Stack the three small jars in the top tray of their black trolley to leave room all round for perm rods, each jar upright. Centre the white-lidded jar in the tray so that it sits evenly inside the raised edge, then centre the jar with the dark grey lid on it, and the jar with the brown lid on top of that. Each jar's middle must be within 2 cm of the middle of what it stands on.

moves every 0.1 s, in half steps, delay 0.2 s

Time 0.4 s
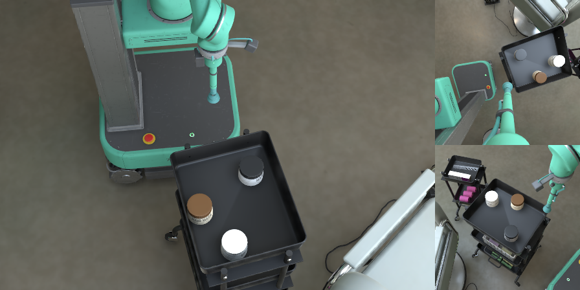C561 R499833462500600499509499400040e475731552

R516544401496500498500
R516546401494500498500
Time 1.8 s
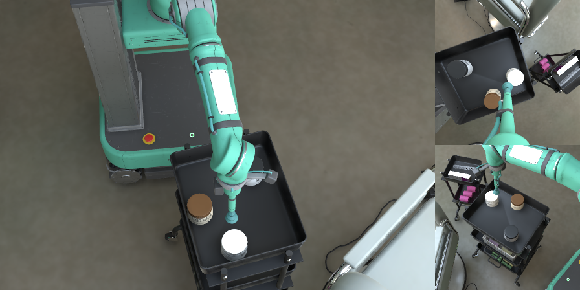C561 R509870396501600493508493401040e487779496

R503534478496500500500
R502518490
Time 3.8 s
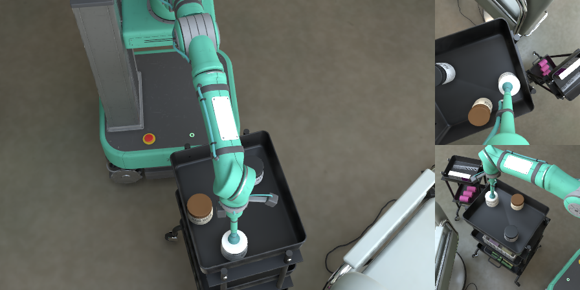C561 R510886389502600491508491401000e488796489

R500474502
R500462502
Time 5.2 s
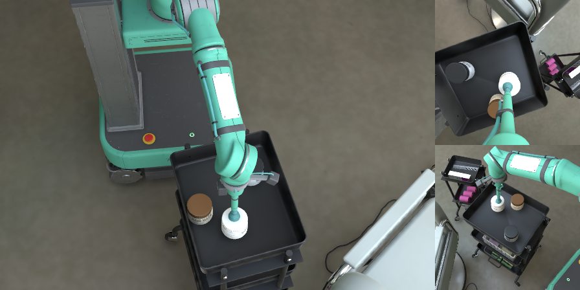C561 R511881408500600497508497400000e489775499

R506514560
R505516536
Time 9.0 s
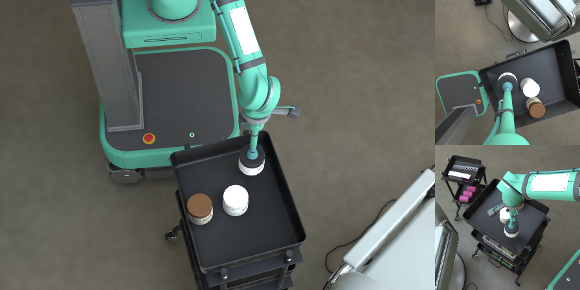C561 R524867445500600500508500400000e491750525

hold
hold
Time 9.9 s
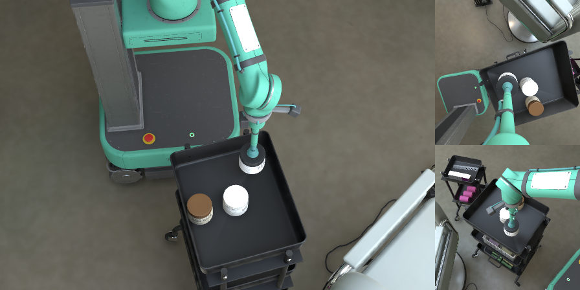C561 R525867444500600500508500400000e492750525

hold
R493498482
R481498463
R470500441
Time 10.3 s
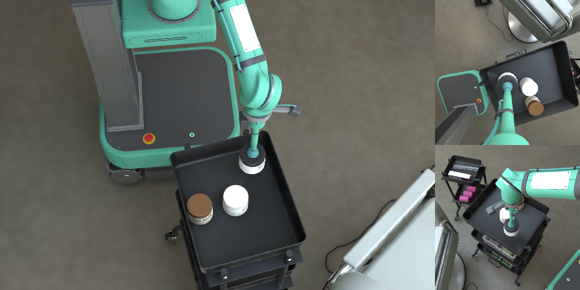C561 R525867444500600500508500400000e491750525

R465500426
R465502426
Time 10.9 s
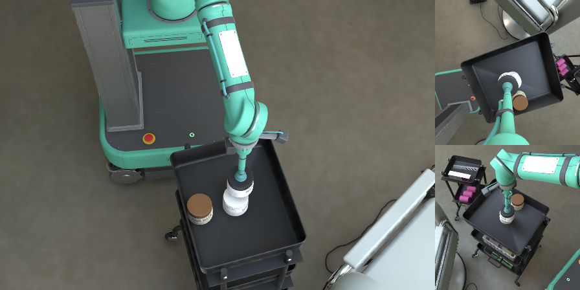C561 R514867424500600501508501400000e489761510

R498514496498500500530
R500510500
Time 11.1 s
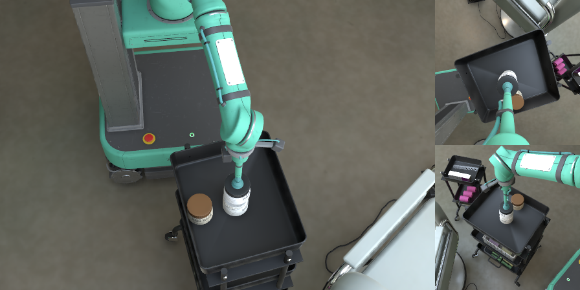C561 R513869421500600500508500400000e488763508

R502504500
R502502500
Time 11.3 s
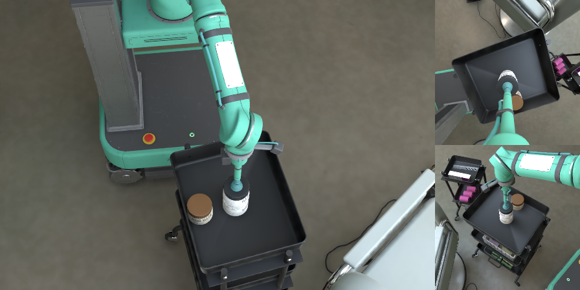C561 R513870421500600500508500400000e488763508

hold
hold
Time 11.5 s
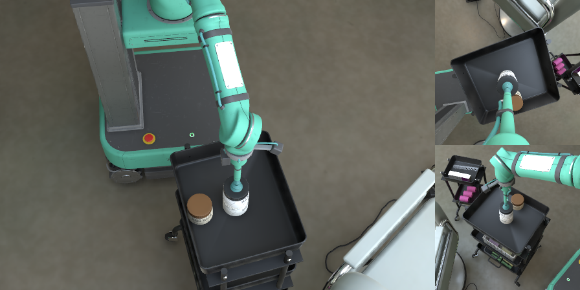C561 R513871420500600500508500400040e488763508

hold
hold
R500498504
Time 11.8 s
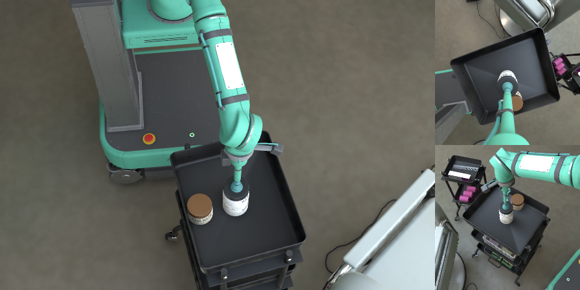C561 R513871420500600500508500400040e488763508

hold
hold
hold
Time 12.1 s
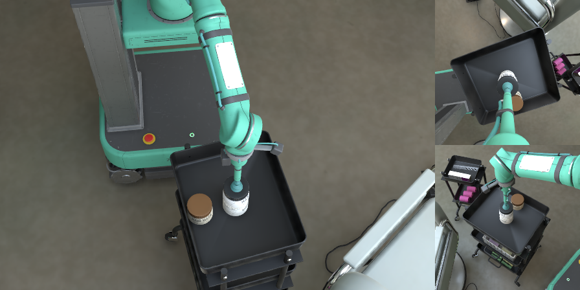C561 R513871421500600500508500400040e488763509

R496482502
R488468500
R464468493
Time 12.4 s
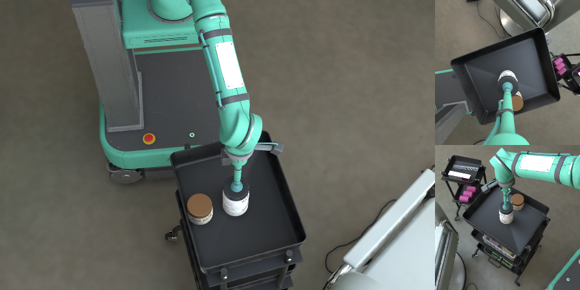C561 R513870421500600500508500400040e488762509

R439480485
R419498481
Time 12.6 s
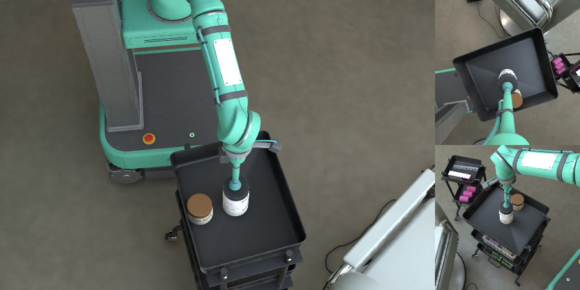C561 R511867420500600500508500400040e488762509

R415518480
R429540485
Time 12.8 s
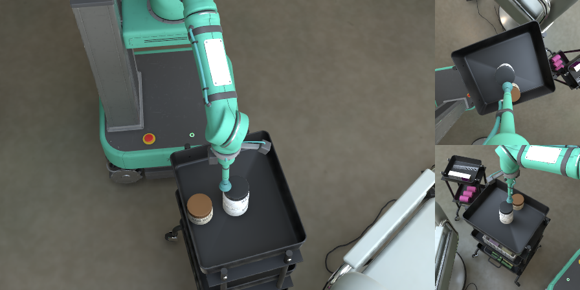C561 R500866418500600500508500400040e482761508

R448550488500500500460
R470548495
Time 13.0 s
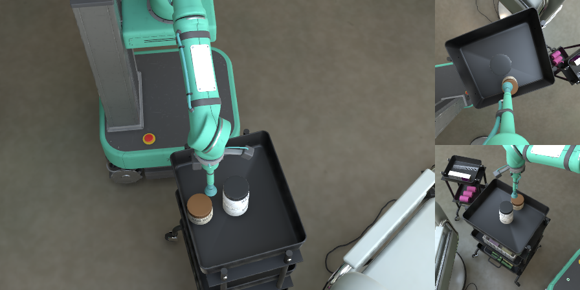C561 R492870416500600500508500400040e479763506

R486534497
R496516502
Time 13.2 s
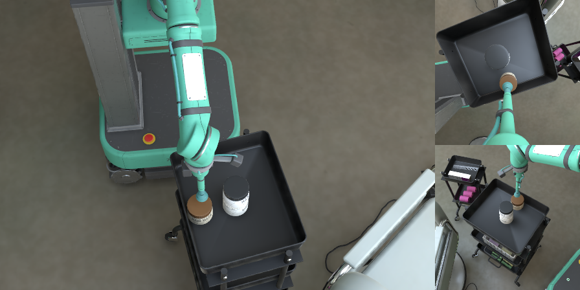C561 R489875415501600501508501400040e478765505

hold
hold
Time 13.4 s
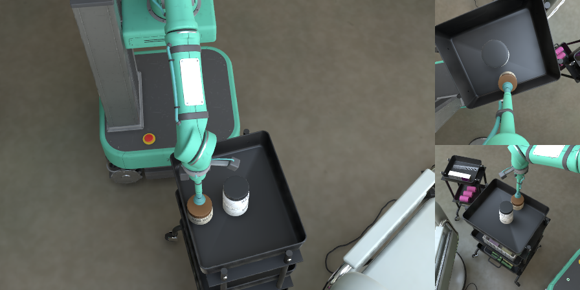C561 R487879415500600500508500400000e477766504

R502498502
hold
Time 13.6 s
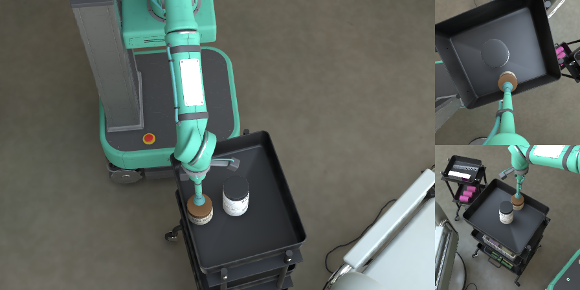C561 R488879415500600500508500400000e477766504

hold
R502518500
R502538500
R500538500
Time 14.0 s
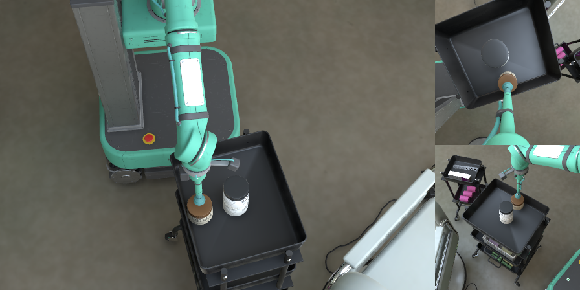C561 R488879415500600500508500400000e477767503

R500524500
R500514502
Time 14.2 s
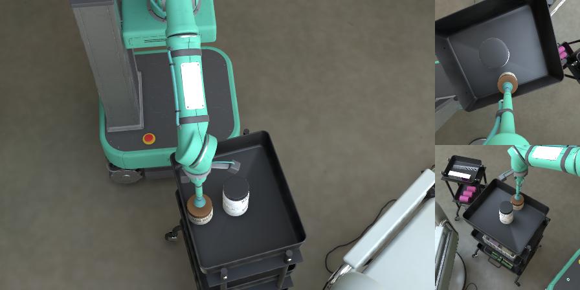C561 R488883415500600500508500400000e477769502

hold
R500490500
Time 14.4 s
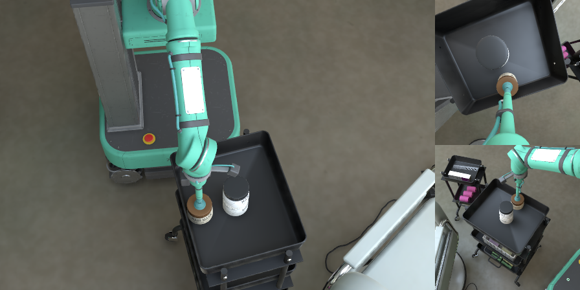C561 R488887415500600500508500400000e477770501

R500474500
R502444498
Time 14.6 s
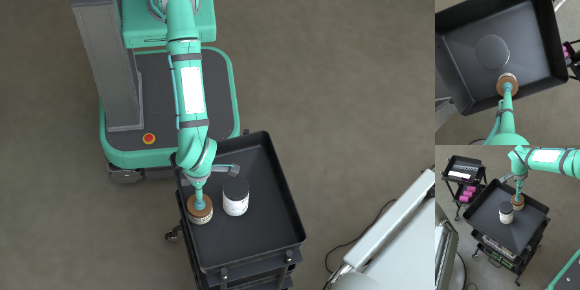C561 R488887415500600500508500400000e477770501

R502422498
R502408500
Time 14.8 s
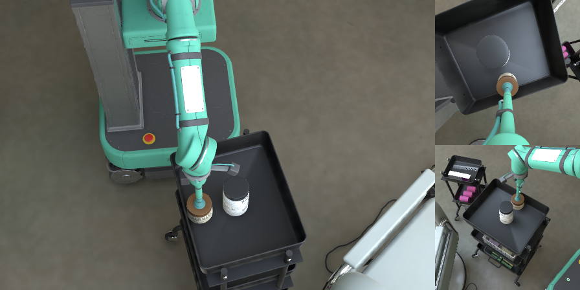C561 R487883415500600500508500400000e477768503

R500404500
R502406498
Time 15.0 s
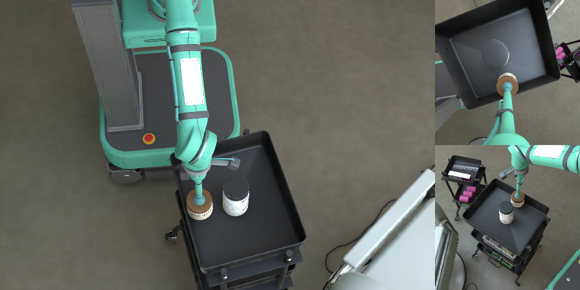C561 R488876415500600500508500400000e477766504

R500420500
R502440500
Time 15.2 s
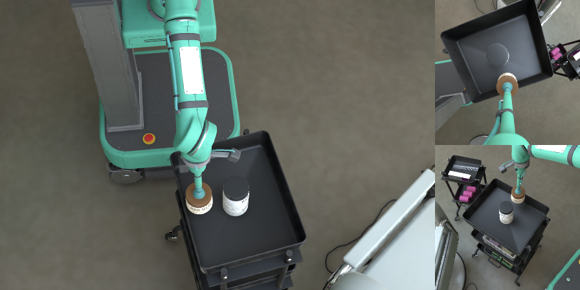C561 R488863415500600499508499400000e477761508

R500458498
R502480500
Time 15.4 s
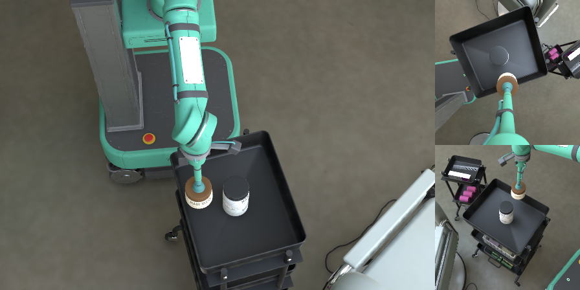C561 R488855415500600500508500400000e476759509

hold
hold
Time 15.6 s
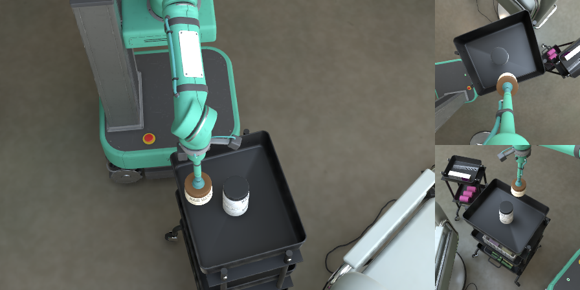C561 R488852415500600500508500400000e476759509

hold
hold
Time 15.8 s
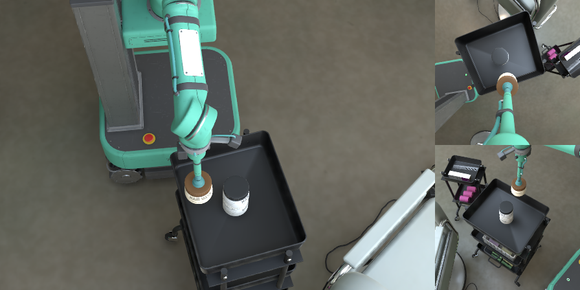C561 R488851415500600500508500400000e476759509

hold
R500500496
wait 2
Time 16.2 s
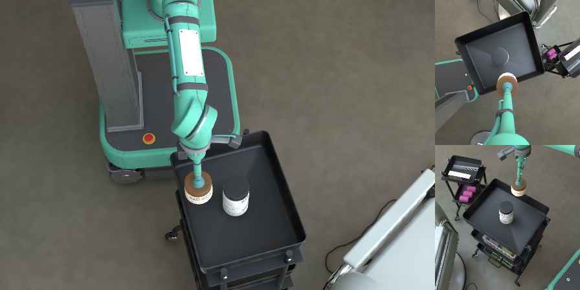C561 R488851415500600500508500400000e476759509

hold
R528498505
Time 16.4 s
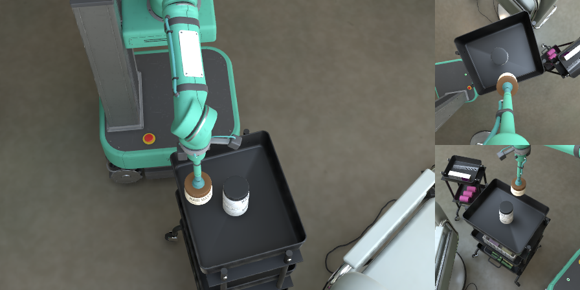C561 R488851414500600500508500400000e476759509

R558498512
R585498520
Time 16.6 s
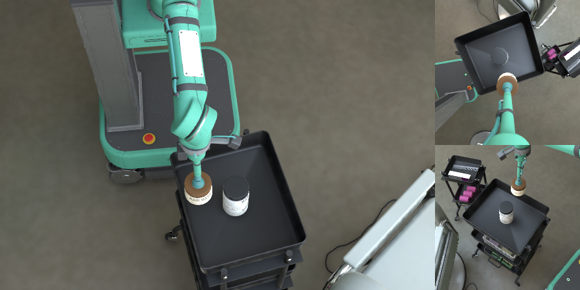C561 R490851415501600500508500400000e477759509

R597502522
R585508520
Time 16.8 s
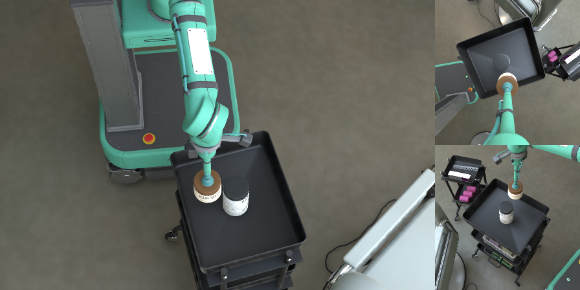C561 R499851417500600500508500400000e481758510

R561514515
R534516507
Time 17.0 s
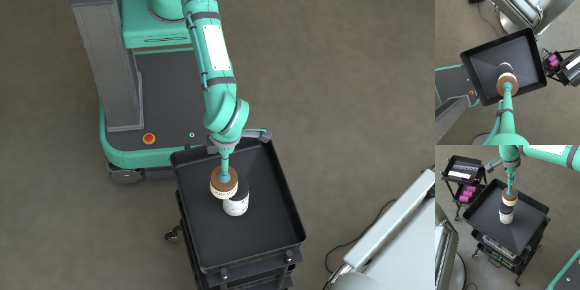C561 R509852419499600500508500400000e486758511

R512518502500500500530
R502512500
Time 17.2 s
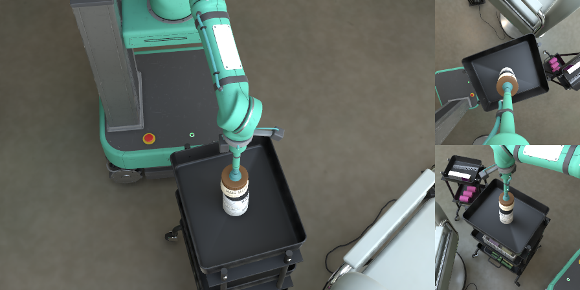C561 R512853420500600500508500400000e487759511

R502504500
hold
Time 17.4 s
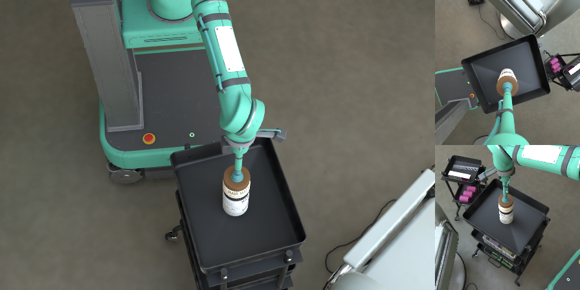C561 R513855420499600500508500400000e488759511

hold
hold
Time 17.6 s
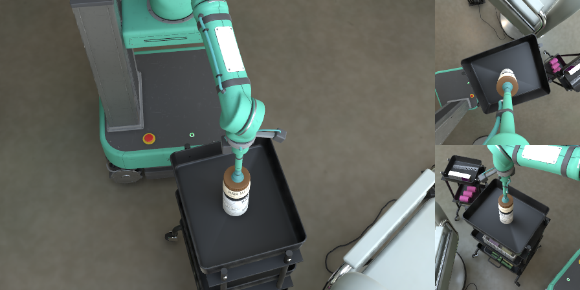C561 R513856420500600500508500400040e488759511

hold
hold
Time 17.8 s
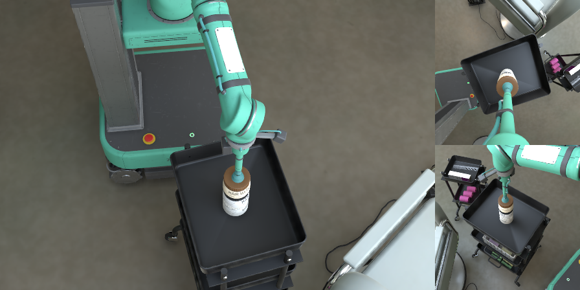C561 R513855420500600500508500400040e488759511

hold
hold
R500498504
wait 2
R500498502
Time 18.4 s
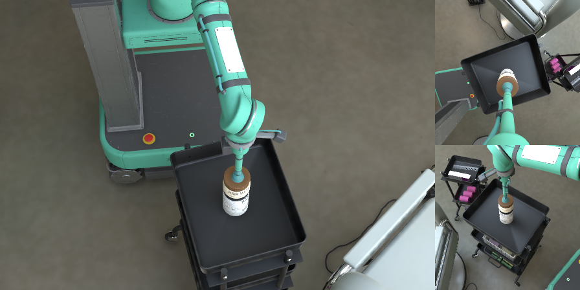C561 R513855420500600500508500400040e488759511

hold
R500494502
R500480502
R500460500
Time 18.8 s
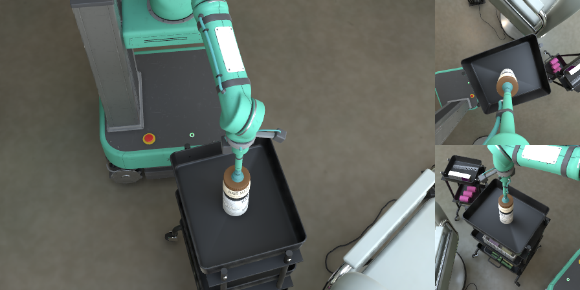C561 R513855421500600500508500400040e488759511

R500432500
R498414502
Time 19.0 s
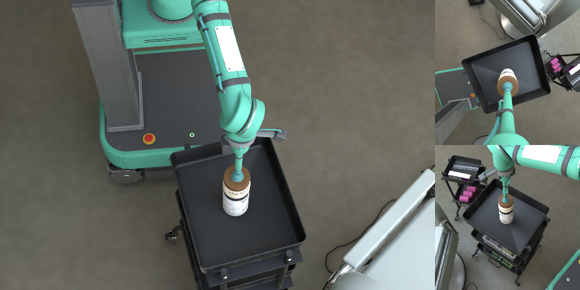C561 R513854421500600500508500400040e488759512

R500406502
R500416502
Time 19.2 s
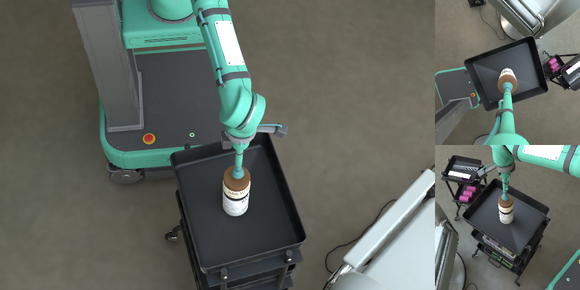C561 R513847420500600500508500400040e487757512

R500436502
R500456502
